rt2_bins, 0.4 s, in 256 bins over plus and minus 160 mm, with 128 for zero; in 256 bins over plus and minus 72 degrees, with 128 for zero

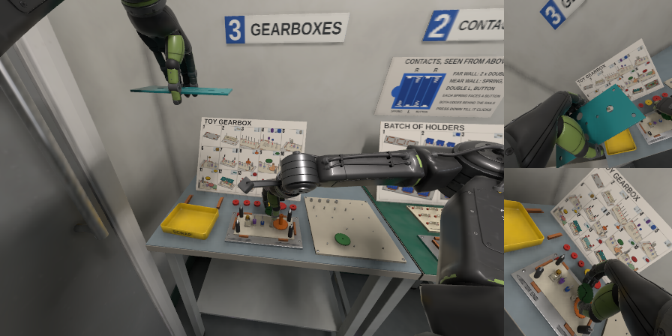R 444 -264 73, 3 -3 -100, 97 -24 3, 33, tips 15 23 124, 24 71 125, 6 71 125, -10 42 56, -22 42 51. L 525 -85 394, -1 0 -100, -90 43 1, 76, tips 15 -2 125, 21 -94 126, 4 -93 125, -12 -93 122, -28 -96 107. Base. Camera 104 -41 445, 79 -37 -50, -42 -91 0

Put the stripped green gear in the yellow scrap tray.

0 143 154 140 128 128 136 207 128 128 128 128 128 128 128 128 128 128 128 128 128 128 128 128 128 128 128 128 128 93 128 128 128 128 128 128 128 128 128 128 128 128 128 128 128 128 128 128
